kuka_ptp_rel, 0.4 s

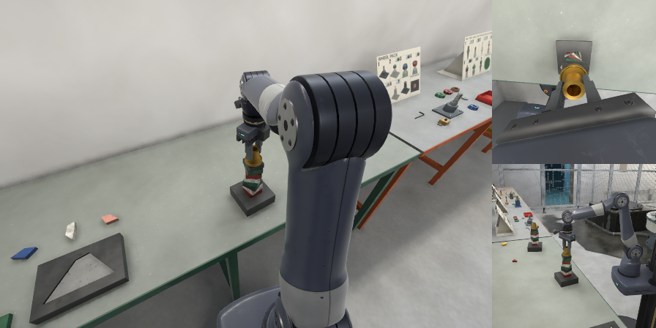R joints 3 26 77 0 77 -39, 513 -22 242, 0 0 -100, 59 -81 0, 35. Torso joints 537. Base. Camera 19 133 705, 69 -18 -70, -25 -97 0

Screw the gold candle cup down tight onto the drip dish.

PTP_REL {A1 -0.04, A2 0.05, A3 -0.03, A4 -0.03, A5 0.11, A6 47.98}
GRIP(0.0)
